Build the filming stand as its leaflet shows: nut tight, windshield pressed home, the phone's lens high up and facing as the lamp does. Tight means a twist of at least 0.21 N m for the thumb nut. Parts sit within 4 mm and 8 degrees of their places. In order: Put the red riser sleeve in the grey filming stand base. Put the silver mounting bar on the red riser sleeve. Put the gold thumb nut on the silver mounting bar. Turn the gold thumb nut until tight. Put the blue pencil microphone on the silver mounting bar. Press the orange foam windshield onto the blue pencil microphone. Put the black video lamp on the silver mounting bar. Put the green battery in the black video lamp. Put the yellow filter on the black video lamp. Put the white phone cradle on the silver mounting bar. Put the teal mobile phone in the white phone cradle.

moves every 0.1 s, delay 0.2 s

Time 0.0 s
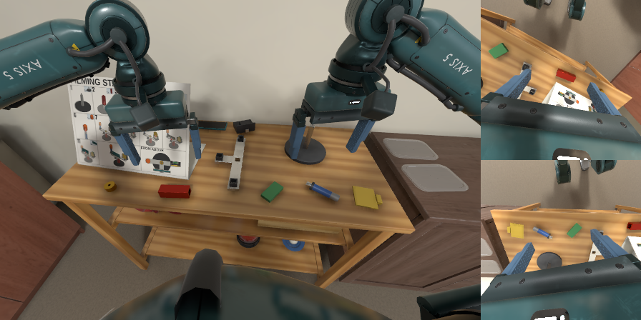C544 R541563319500600500401500484110e607541303 L465567321501600501401501485110e399532289 E491544

hold
B501498499
B503492495
B507484490
B510477486
B512472483
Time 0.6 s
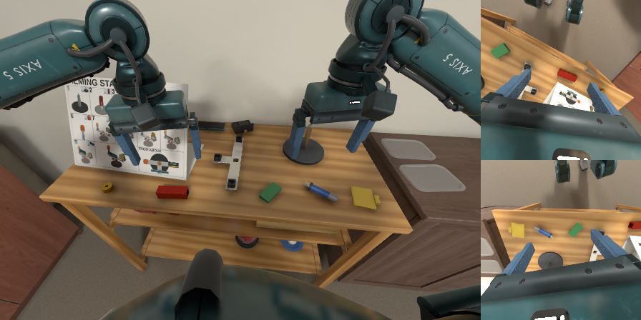C544 R541563319501600500401501484110e606541303 L465567321501600501401501485110e398532289 E491544

B514468481
B514467480
B514467480
B512470482
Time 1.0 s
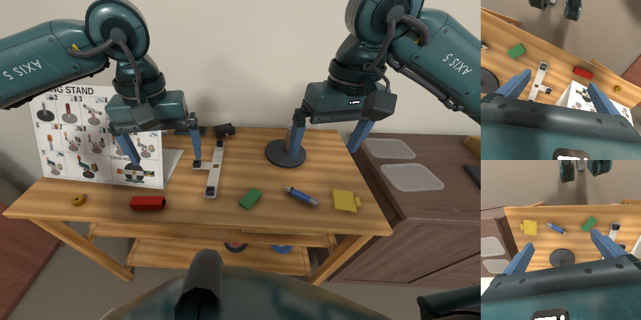C544 R541563319500600500401500484110e607541303 L465567321501600501401501485110e398532289 E491544

B510476485
B507483489
B505490493
B503495497
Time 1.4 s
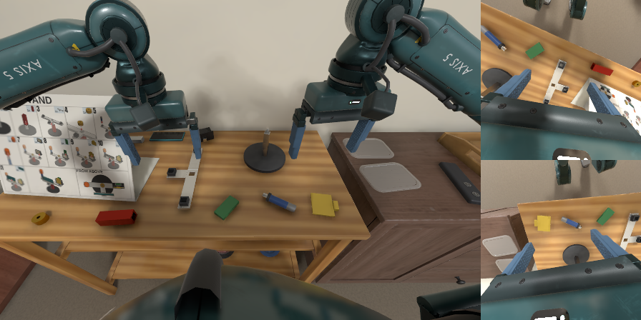C544 R541563319500600499401500484110e606541303 L464567321500600500401501485110e398532289 E491544

B504494496
B507487491
B512478485
B516471481
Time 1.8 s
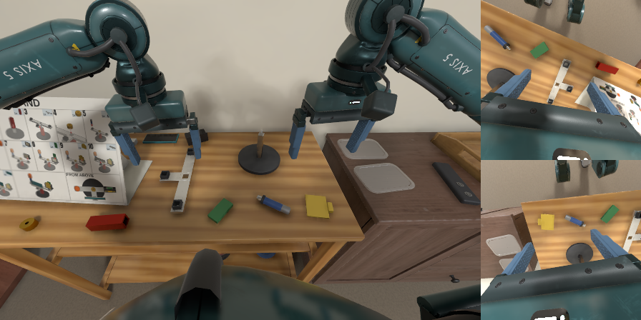C544 R541563319501600500401501484110e607541304 L465567321501600501401501485110e399532290 E491544

B518468479
B519467479
B518467479
B516470481
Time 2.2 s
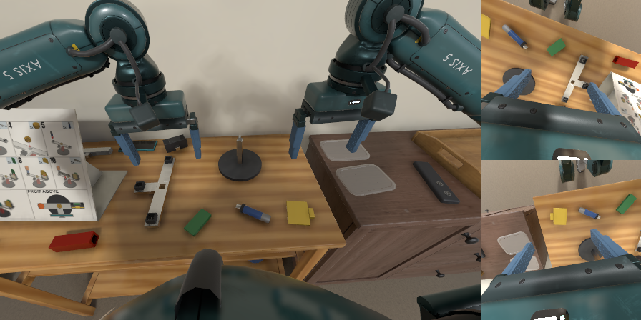C544 R541563319501600500401500484110e607541303 L465567321501600501401501485110e399532289 E491544

B513476484
B510484489
B505492494
hold
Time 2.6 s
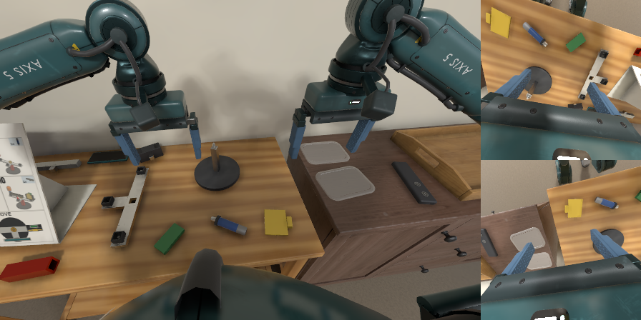C544 R541563319500600499401500484110e606541303 L464567320500600500401501485110e398532289 E491544

hold
hold
hold
hold
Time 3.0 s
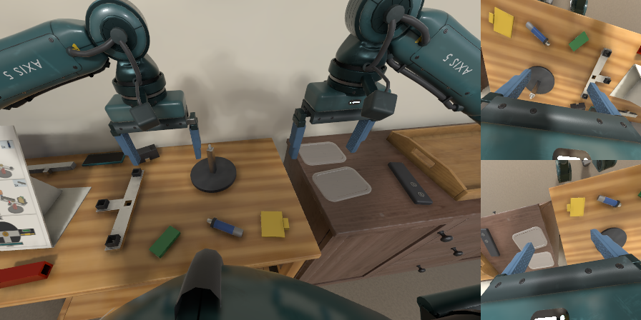C544 R541563319500600500401500484110e607541303 L465567321501600501401501485110e399532289 E491544

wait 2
E510499
E534497
E568493
E601490
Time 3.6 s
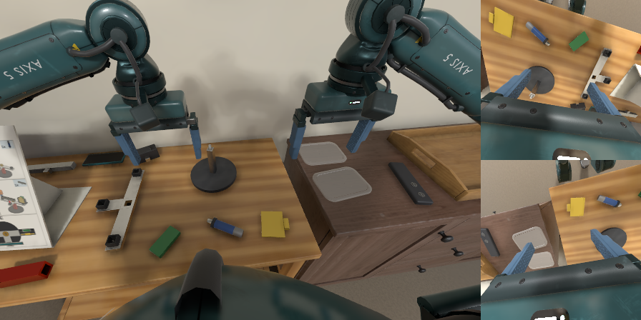C544 R542563318500600500401500485110e607541302 L465567321501600501401501485110e399532290 E492544

E623488
E629487
E618488
E592491
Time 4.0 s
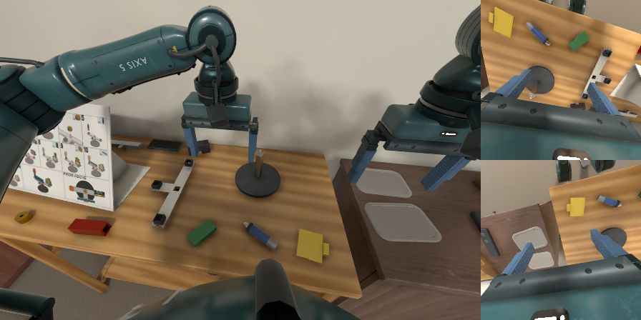C542 R575564293500600499404500527110e628542252 L506568327501600500404501527110e433533326 E516542

E556495
hold
hold
hold
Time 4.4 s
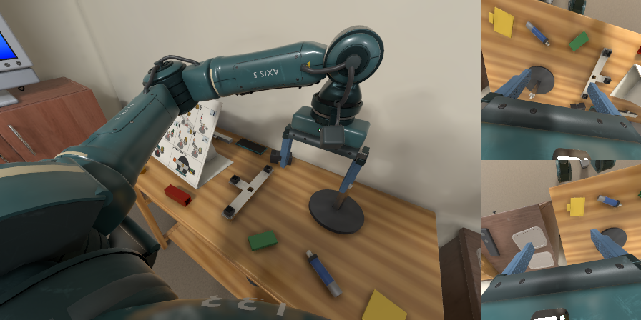C540 R592565263500600499420500560110e627543205 L540569319501600500420501560110e471534344 E537540

hold
hold
hold
L492501503498496500500e488497502
L481501507495492499500e471494504
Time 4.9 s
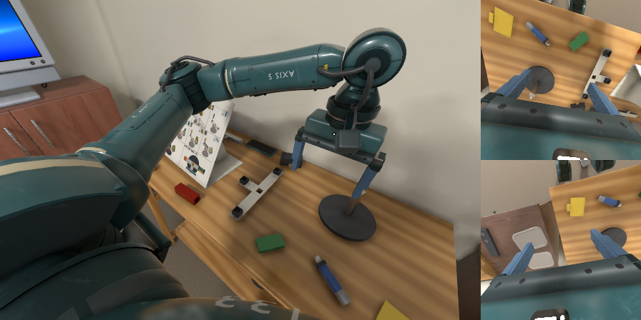C539 R593565260500600499422500562110e626543201 L543569317501600500422501562110e475534345 E539539

L464503514491485499500e452501505
L451505519488478499460e435510503
L443510522486475499460
L442513523485474498460
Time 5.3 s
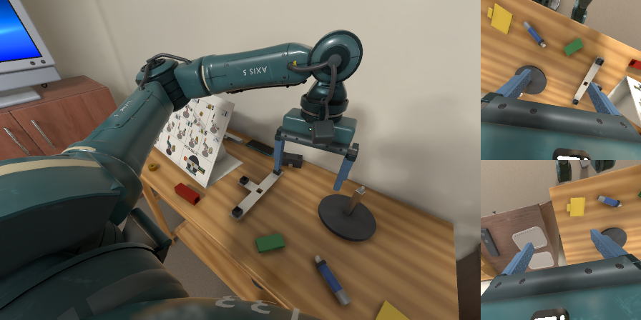C539 R593565260500600499422500562110e626543201 L532570322503600491413507549110e464533346 E539539

L444518523485475498460
L445522522486475499465
L446525522486475499500
L446525523486475499500
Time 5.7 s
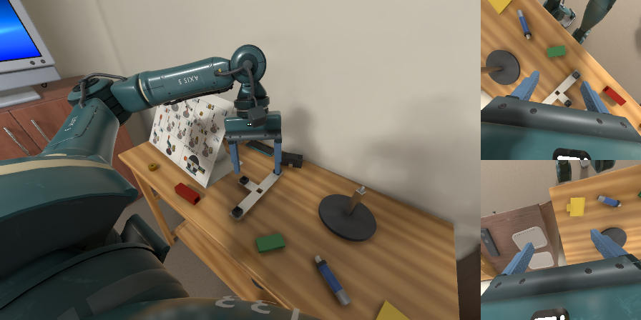C539 R593565260500600499422500562110e626543201 L506577333515595471402517506072e425542339 E539539

L446524523486476499500
L446524523486476499500
L447526524486476499500
L448528524486476499500
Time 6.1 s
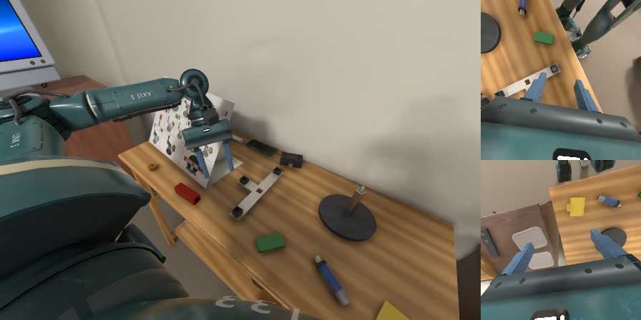C539 R593565260500600499422500562110e626543201 L483588343530586459407516467055e404543323 E539539

L450531523487476499500
L452534523488477499500
L454536522488479499500
L458535520489481499500
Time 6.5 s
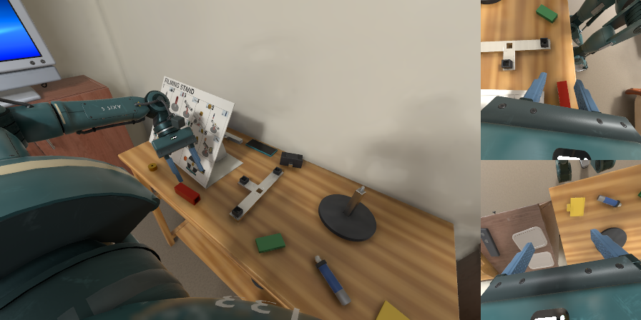C539 R593565260500600499422500562110e626543201 L461601353547577457425509435055e397541315 E539539

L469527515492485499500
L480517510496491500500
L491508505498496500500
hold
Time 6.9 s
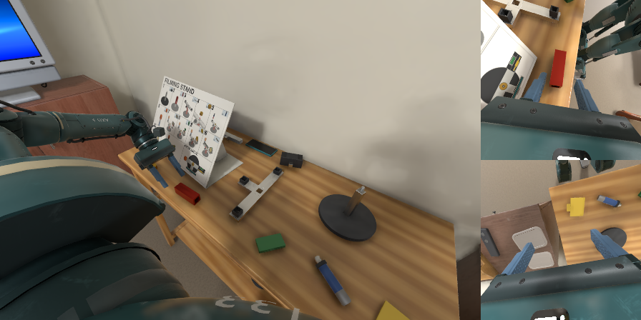C539 R593565260500600499422500562110e626543201 L447612360557571459441501419055e398542316 E539539

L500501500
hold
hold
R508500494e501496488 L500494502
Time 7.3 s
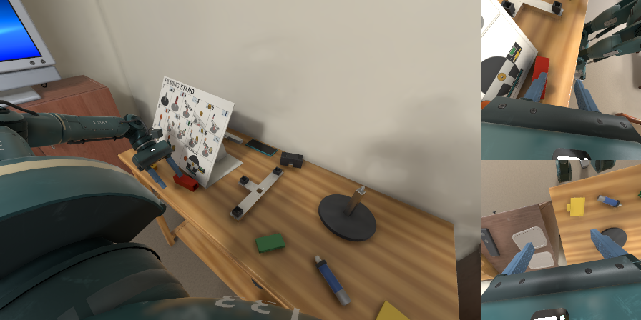C539 R593565260500600499422500562110e626543201 L446613360558570459442500419055e398542317 E539539

R515500488e501492476 L498487507500499500483e499500499
R519500484e499490470 L495483516501497501500e501503503
R517500486e498491474 L493485524500496501500
R511499492 L492496530500496500500
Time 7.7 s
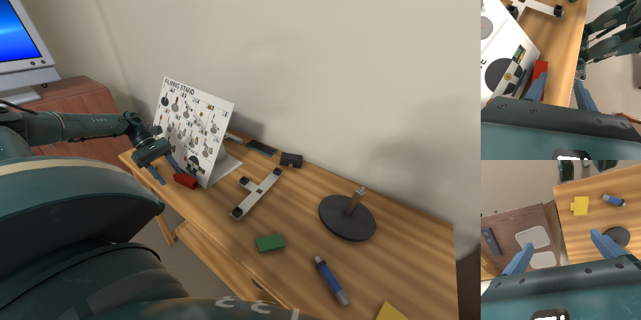C539 R598565256500600499422500562110e626540193 L445609363558571460443500418044e398542317 E539539

R504500497 L492511529500496500500
L494517520500497500500
L497515510
L499509504
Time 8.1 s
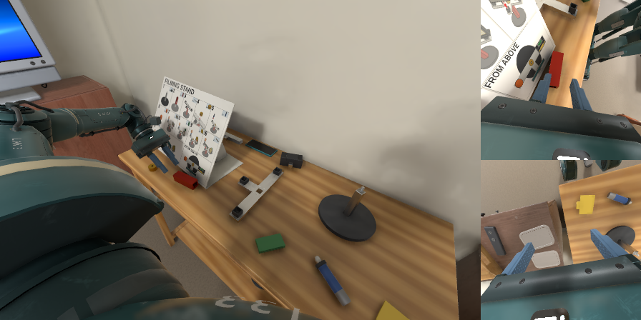C539 R601565253500600499422500562110e626539188 L442611374560571463448500415038e404546324 E539539

L500504501
hold
hold
L502503500500499500500
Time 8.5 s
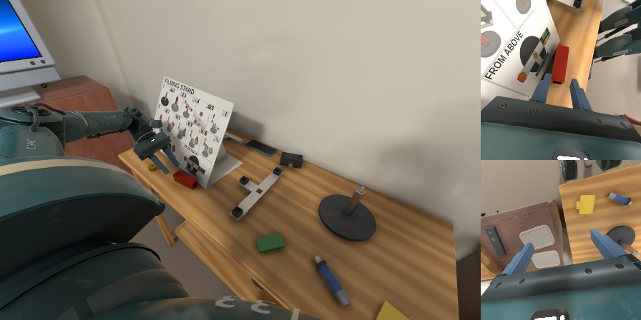C539 R601565253500600499422500562110e626539189 L442613375560571463448500415038e406547325 E539539

L505508500
L509514498500499500500
L512517496
L512516494
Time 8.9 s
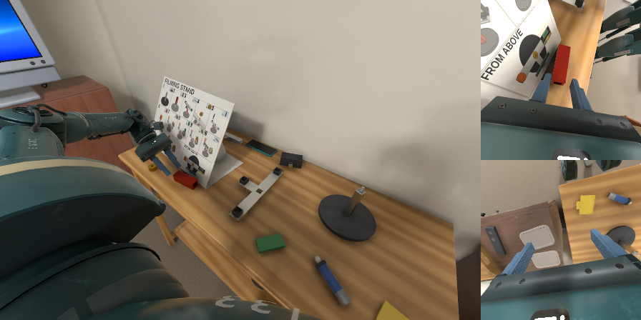C539 R601565253500600499422500562110e626539189 L444617375561571464449500414038e406548326 E539539

L511514494
L507509495
L504505497
L501502499
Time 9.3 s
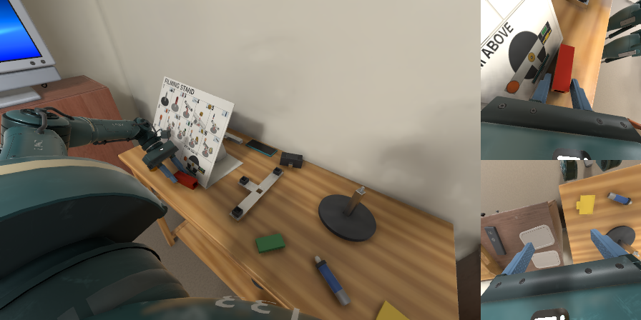C539 R601565253500600499422500562110e626539189 L448622373561571464449500414038e407549326 E539539

hold
L501500500500500500462
hold
hold
hold
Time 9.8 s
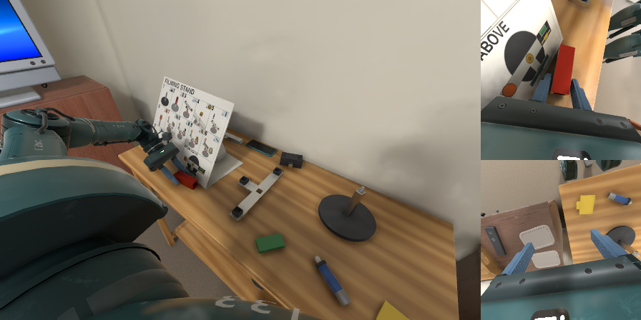C539 R601565253500600499422500562110e626539189 L449623372561571464449500414032e407549326 E539539

hold
hold
R508500494e498495489 L499496501
R516500488e497495478 L497491502
R519499484e496498476 L494481503501500500500
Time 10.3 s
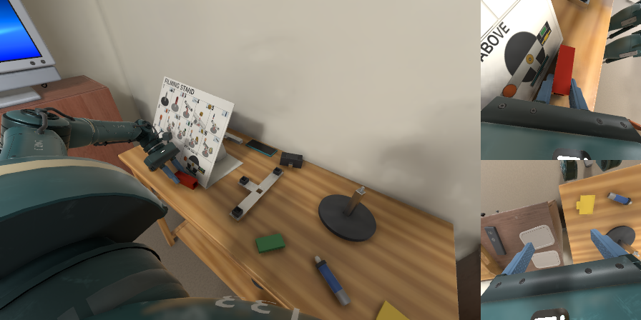C539 R601565253500600499422500562110e625539187 L449623372561571464449500414029e407549326 E539539

R517500486 L494472502502501501500
R511500491 L503468494506503504500
L516466484510505507500
L529467474513507509500e477487473
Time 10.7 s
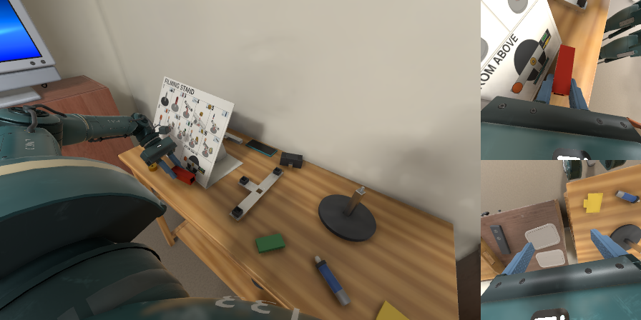C539 R608565248500600500422500562110e624538180 L447616373560572465449501414029e404547324 E539539

L538469469514508510500e482494478
L543471467515509510500
L545472467516509510500
L547475468516509511500
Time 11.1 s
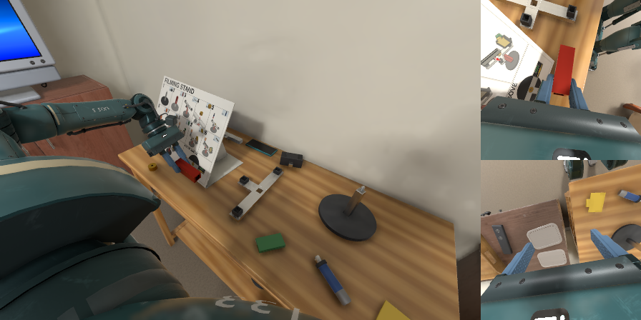C539 R609564247500600499422500562110e624538179 L460600362545586476440510421029e395541312 E539539

L550478470516509511500
L552480473516509511500
L553481476517509511500
Re499500500 L555481479517509511500e554504550
